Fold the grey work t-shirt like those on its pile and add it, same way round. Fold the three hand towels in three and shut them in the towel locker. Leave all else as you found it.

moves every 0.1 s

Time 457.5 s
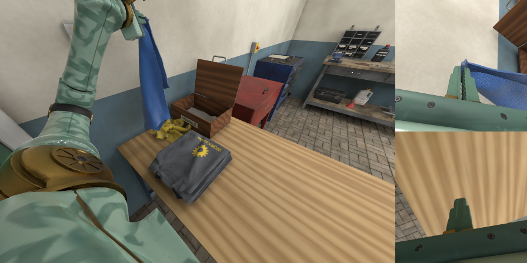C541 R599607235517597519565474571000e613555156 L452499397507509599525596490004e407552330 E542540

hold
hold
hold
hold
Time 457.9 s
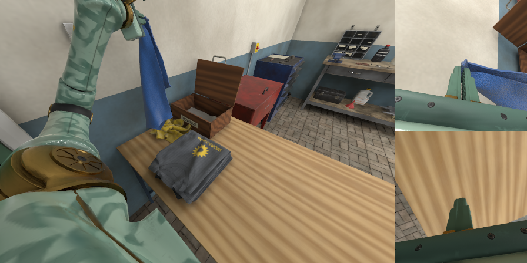C541 R599607235517597519565474571000e613555156 L452499397507509599525596490004e407552330 E542540

hold
hold
hold
hold
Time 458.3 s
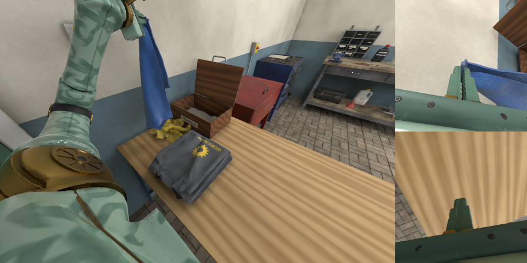C541 R599607235517597519565474571000e613555156 L452499397507509599525596490004e407552330 E542540

hold
hold
hold
hold
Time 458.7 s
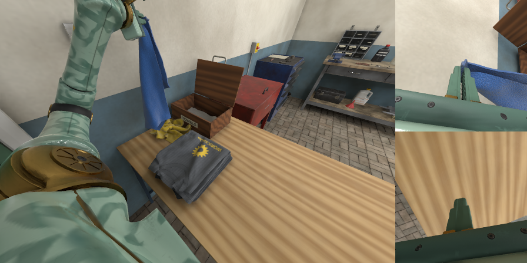C541 R599607235517597519565474571000e613555156 L452499397507509599525596490004e407552330 E542540

hold
hold
hold
hold
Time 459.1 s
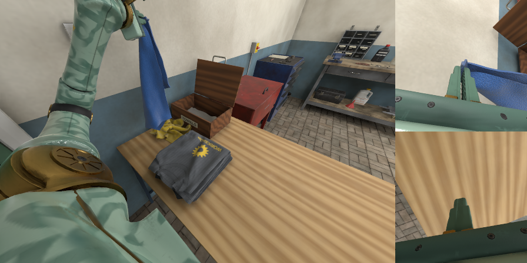C541 R599607235517597519565474571000e613555156 L452499397507509599525596490004e407552330 E542540

hold
hold
hold
hold
hold
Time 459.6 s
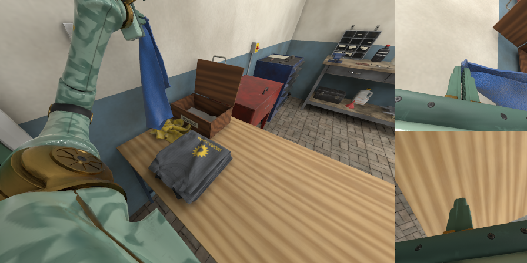C541 R599607235517597519565474571000e613555156 L452499397507509599525596490004e407552330 E542540

R500498506502501502510 L519497501500504499500e497487500
R501495512504501504507 L537496502499508498500e500479503
R502494514505501505500 L543496501499509498500e514487511
R501494515505502505503 L545496500499510497500
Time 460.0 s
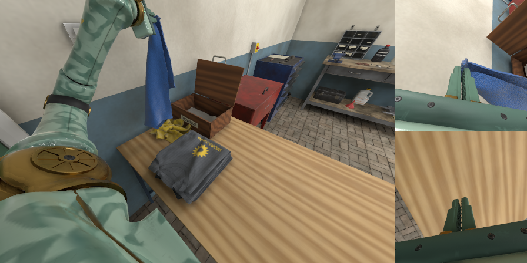C541 R600606239513596523567474569004e613555157 L464498397516510598526596486004e409547332 E542540

R500494515505502505500 L546496498499510497500
R500493516505502504503 L544496495499510498500
R500493515505502504500 L542496490499509498500
R499492515505502505500 L541497487499509497500
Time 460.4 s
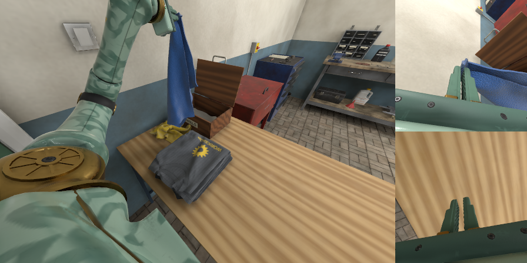C541 R600604245508595530571474565010e614556159 L483496395529511595528594481004e424549340 E542540

R499492516506503508500 L540498485498509497500
R499491517507506511504 L539499484496508498500
R498491516507507513500 L539499482496508498500
R498490516507507512500 L539499480496508498500
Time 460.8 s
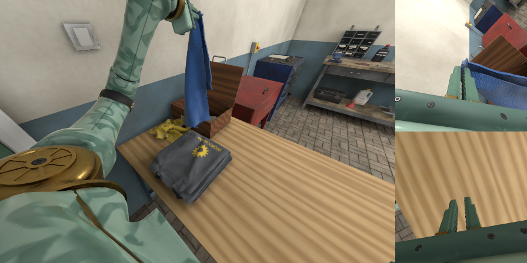C541 R599600253496592538580480557014e615557161 L500496388541513590528592473004e437548343 E542540

R498490517507507512500 L538500479496508498500
R498490518507507512504 L539500478495507498500
R497490518507506512500 L539500476495507498500
R497489518507506513500 L539499474496508498500
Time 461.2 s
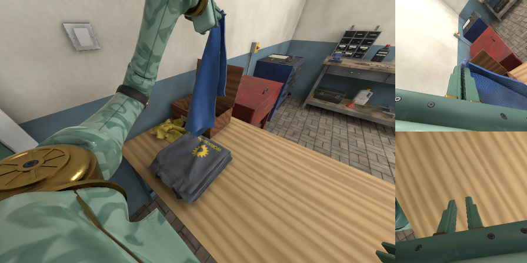C541 R599596260485586548588489547018e615558163 L517496379551518584527589464004e449545345 E542540

R496489518507507513500 L538499473496508498500e532496500
R495489518507507512505 L538500472495508498500
R495488519510507509500 L539501470495507499500
R495487520512508506500 L539501468494506499500
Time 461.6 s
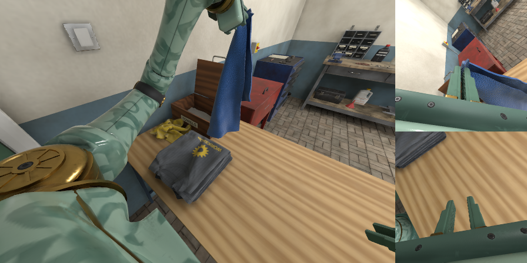C541 R597592269477577560593500537023e615560165 L533496367560522577525586456004e463543345 E542540

R493487521513509504500 L541501465494506500500
R492486522514509503505 L541502465494506500500
R491486522514509504500 L541503465494506500500
R491487522514509504500 L539504466493507500500e534491488
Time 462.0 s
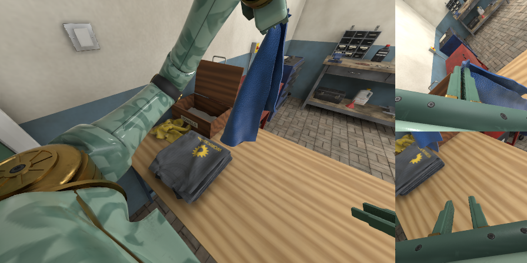C541 R594587278482563576597499524028e614564166 L551497352566529569521582446004e477537341 E542540

R491488521515508504500 L534504469494507500500e530495488
R491489520514508503500 L529505473494506501500
R491491519512507502500 L523510478494504502500
R491493518510505502503 L519517480493503503500
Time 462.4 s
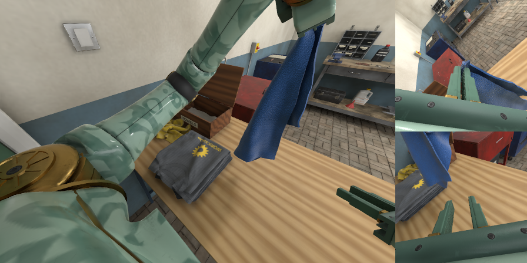C541 R591582288489546588599500512028e612572170 L564500340571536561515577437004e488535337 E542540

R492495517508504501500 L515526483493502504500
R492495517508504501500 L513534484493502505500
R492496517508504501500 L511541487493502505500
R492497515507504501500 L507542490494501504500e503522499
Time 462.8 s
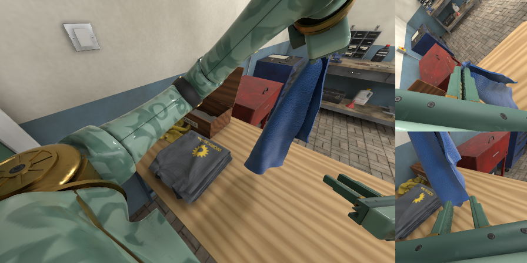C541 R587580295493535593600500507031e609581177 L570514333570546555508571430004e491540335 E542540

R495498509505503500500 L503527494496501503500e502516499
L501509497
hold
hold
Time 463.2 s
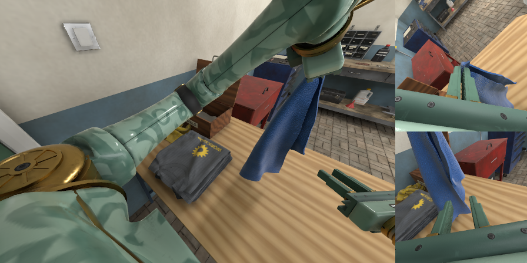C541 R586580298496531595600500504031e607585179 L571521332569550553506569428004e492544335 E542540

hold
E488499
E462497
E428493
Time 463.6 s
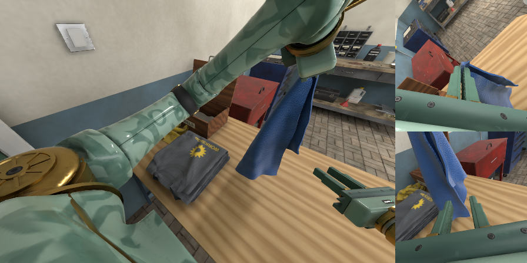C541 R583580302491531595600500509031e609585184 L566521335566550556509569428004e487544335 E539540

E398490
E381488
E382489
E401491
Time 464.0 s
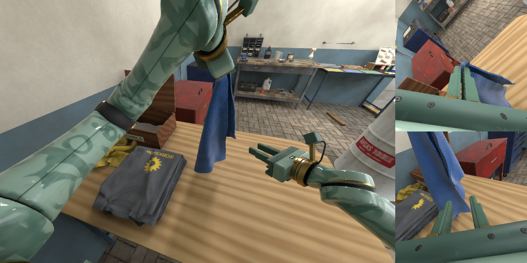C538 R541581331450531581585500552031e616586237 L511522354535550579540569439004e440545318 E513537

E435494
hold
hold
hold
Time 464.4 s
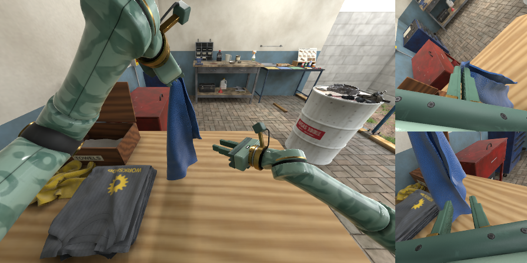C537 R517582338434531568572500570031e611586263 L483523353516550585553569450004e421545303 E500536

hold
hold
hold
hold
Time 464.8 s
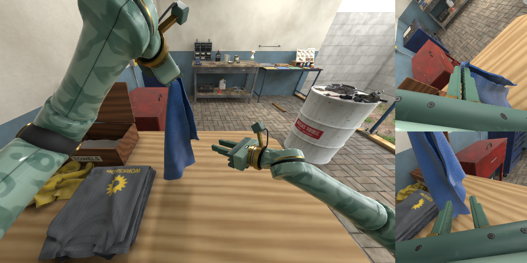C537 R516582338433531568571500570031e611586264 L482523353516550585553569450004e421545303 E500536

hold
hold
hold
hold
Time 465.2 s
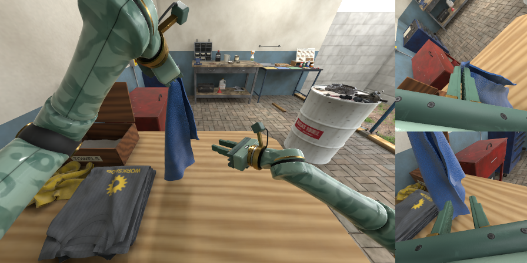C537 R516582338433531568571500570031e611586264 L482523353516550585553569450004e421545303 E500536

hold
hold
hold
hold
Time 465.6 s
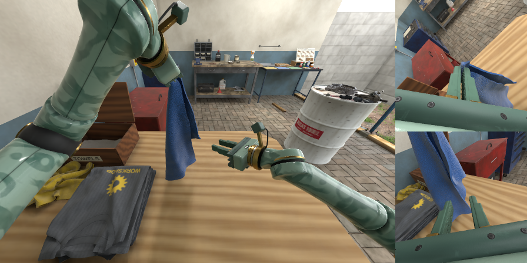C537 R516582338433531568571500570031e611586264 L482523353516550585553569450004e421545303 E500536

hold
hold
hold
hold
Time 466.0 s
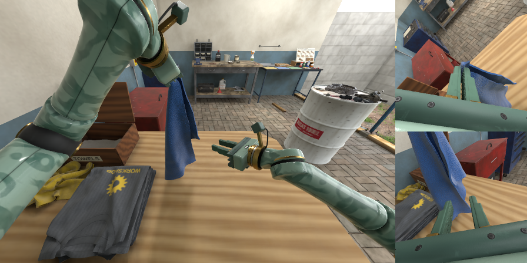C537 R516582338433531568571500570031e611586264 L482523353516550585553569450004e421545303 E500536

hold
hold
hold
hold
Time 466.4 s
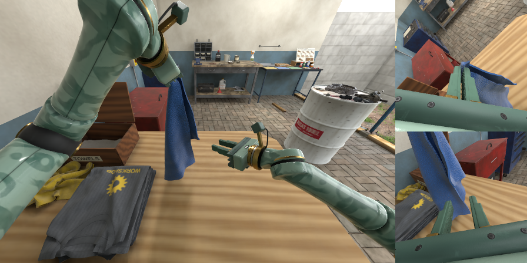C537 R516582338433531568571500570031e611586264 L482523353516550585553569450004e421545303 E500536

hold
hold
hold
hold
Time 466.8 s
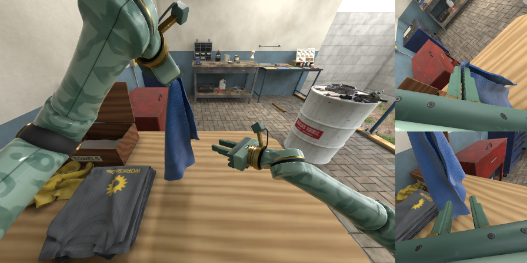C537 R516582338433531568571500570031e611586264 L482523353516550585553569450004e421545303 E500536

hold
hold
hold
hold
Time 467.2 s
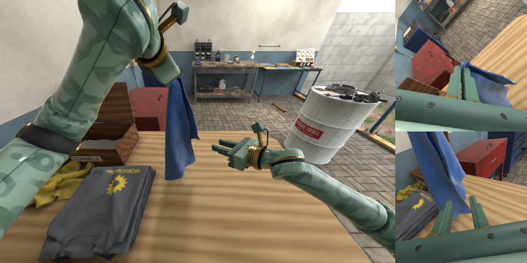C537 R516582338433531568571500570031e611586264 L482523353516550585553569450004e421545303 E500536

hold
hold
hold
R486494507
R472488515
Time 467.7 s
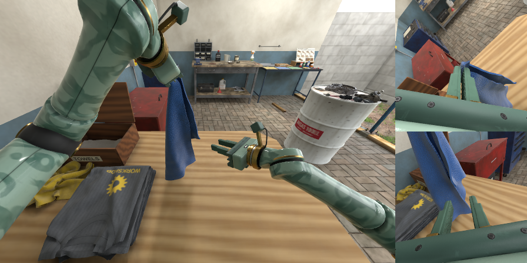C537 R514581339433531568571500570031e608587266 L482523353516550585553569450004e421545303 E500536

R467488518
R471493518
R476497517
R479500516
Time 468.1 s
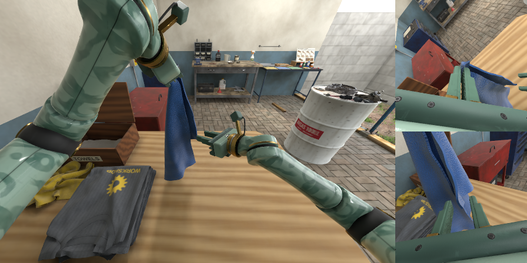C537 R502578347433531568571500570031e596588277 L482523353516550585553569450004e421545303 E500536

R481504516
R485506515
R492505509
hold
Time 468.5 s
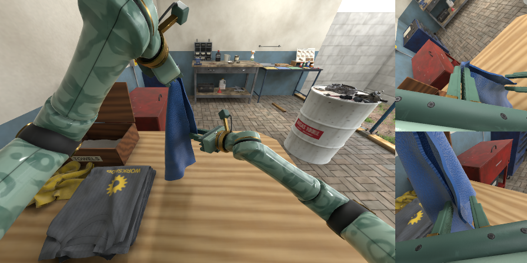C537 R495580353433531568571500570031e589589280 L482523353516550585553569450004e421545302 E500536

hold
hold
hold
hold
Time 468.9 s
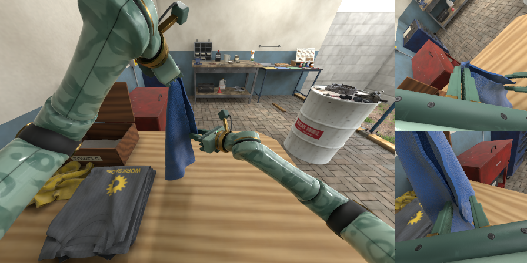C537 R495580353433531568571500570031e589589280 L482523353516550585553569450004e421545303 E500536

hold
hold
hold
hold
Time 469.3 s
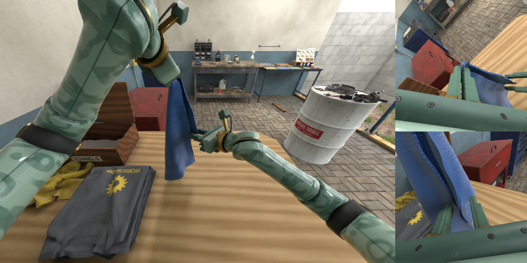C537 R495580353433531568571500570031e589589280 L482523353516550585553569450004e421545303 E500536

hold
hold
hold
hold
hold
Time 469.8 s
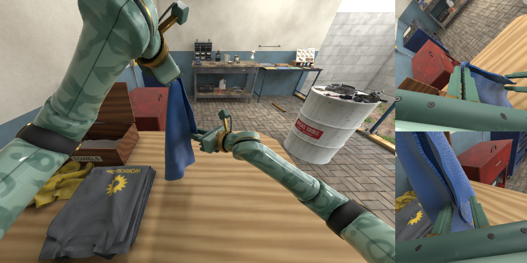C537 R495580353433531568571500570031e589589280 L482523353516550585553569450004e421545303 E500536

hold
hold
hold
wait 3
R502498496500500500495
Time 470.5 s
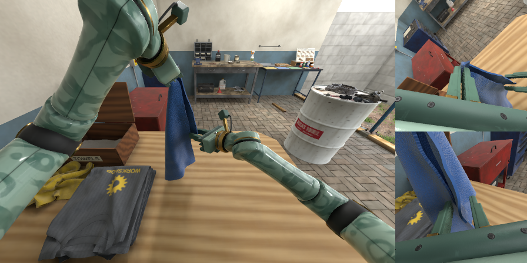C537 R495580353433531568571500570031e589589280 L482523353516550585553569450004e421545303 E500536

R504497493500500500481
R504498495
R501499497
hold
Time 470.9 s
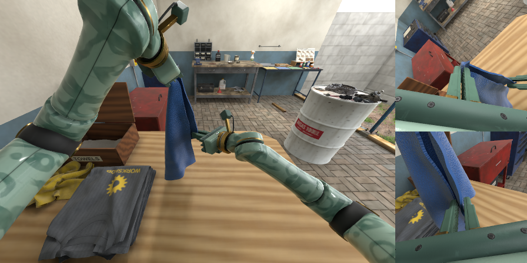C537 R497579351433531568571500570012e590589279 L482523353516550585553569450004e421545303 E500536

hold
R500500500500500500488
hold
hold
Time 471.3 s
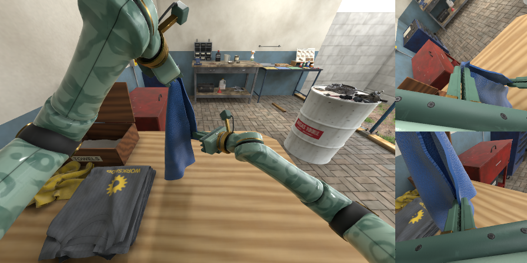C537 R496579351433531568571500570003e590589279 L482523353516550585553569450004e421545303 E500536

R500499499
hold
hold
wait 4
R507497501500497495500 L499500500500503506500
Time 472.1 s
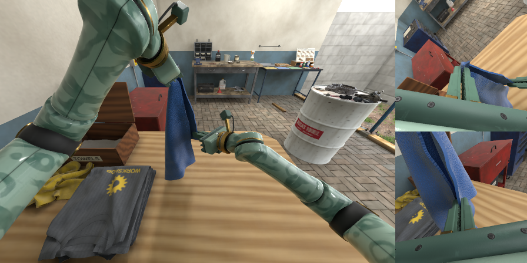C537 R497579351433531568571500570003e590589279 L482523353516550585553569450004e421545303 E500536

R515495502501494489500 L497501500501506511500
R518493502501492487500 L497501501501508514500
R517493502500492487500 L496502501502509515500
R516492502500492487500 L496501501502508514500
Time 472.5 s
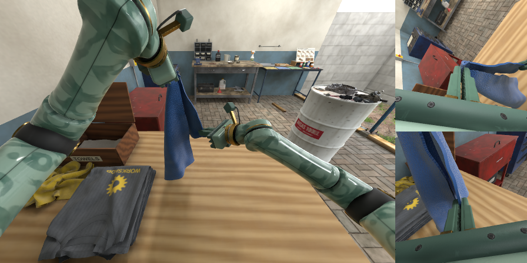C537 R503577352433542562563489577003e598578283 L481524354515551585533578447004e419545302 E500536

R516492502500492487500 L496501500502508514500
R516491501501493487500 L497501500501508515500
R516491501501493487500 L497501500502508515500
R515490501502494487500 L496501501502508514500
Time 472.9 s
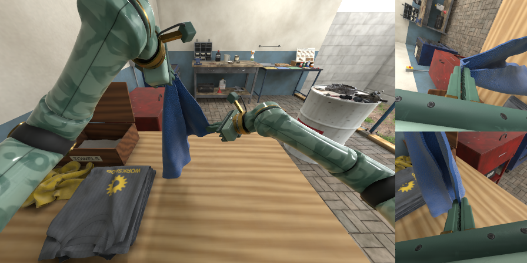C537 R510573353436554555551477583003e602567285 L480524354514552584510584447004e418545302 E500536

R515489501503496487500 L496501501502509514500
R514488502503497488500 L496501501501509515500
R514487502503497488500 L496501501501508515500
R513487501503498488500 L496501501502508514500
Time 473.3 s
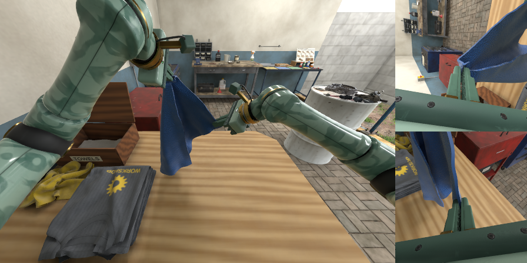C537 R517568354443562553541466584003e604559287 L478525355513553584485585449004e417544302 E500536

R513487501504498488500 L496501500502508514500e500504500
R512486501504497488500 L496501500502508514500e500503500
R511485501504497488500 L496501501502508514500
R510485501504499488500 L496501501501509514500
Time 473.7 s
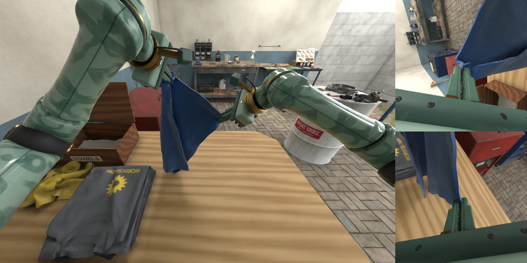C537 R522562355452568555531455584003e604551288 L477526356513553584462580454004e416546301 E500536

R509485501505500489500 L496501500501509514500
R509483501506500490500 L496501500501508514500
R509482501506500490500 L496501500502508515500
R509483501506500490500 L496501501502508514500
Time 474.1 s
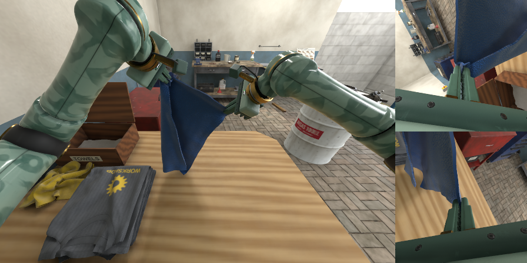C537 R526555356462570560523444580003e603545289 L475527356512554583440571462004e415545301 E500536

R507482501506500489500 L496501501501509514500
R506481501506500489500 L496501501501509514500
R504481501506500490500 L496501500501508514500
R503481501506501491500 L496501500501508514500
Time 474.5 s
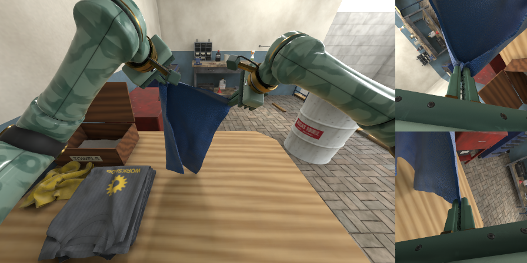C537 R528547356473570566514435575003e602538290 L474528357511555583423557472004e414545301 E500536

R503481501507502492500 L496501501501509514500
R501481501508502493500 L496501501501509514500
R501480501508502493500 L496501501501509514500
R501479501508502493500 L496501500501509514500e500503500
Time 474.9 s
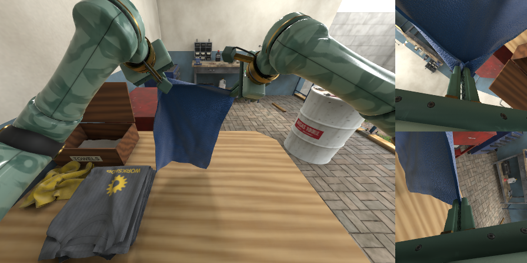C537 R529539357482565574508426567003e599533291 L472528358510556582410540484004e413545300 E500536

R500479500508502493500 L496502500501509514500
R499479500508502493500 L497502501501509514500
R499480501507502493500 L497501501501508513500
R500487500505501495500 L498500500501505508500
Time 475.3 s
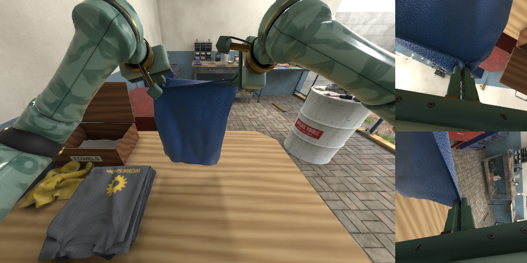C537 R529530358491558581501419559003e596527292 L471529358510557582402521497004e412546300 E500536

hold
hold
R501500500
hold
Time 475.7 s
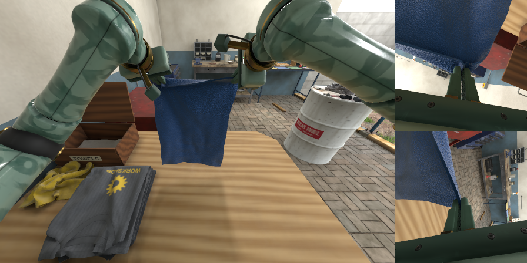C537 R529529358492557582500418557003e596527292 L471529358510557582402519498004e412546300 E500536

hold
hold
hold
hold
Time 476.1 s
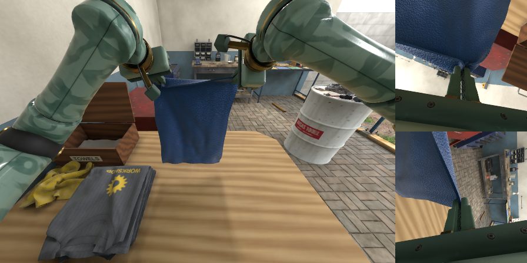C537 R529529358492557582500418557003e596527292 L471529358510557582402519498004e412546300 E500536

hold
hold
hold
hold
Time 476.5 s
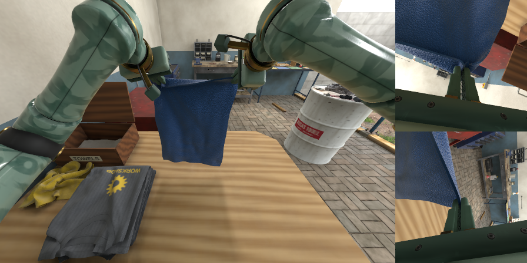C537 R529529358492557582500418557003e596527292 L471529358510557582402519498004e412546300 E500536

hold
hold
hold
hold
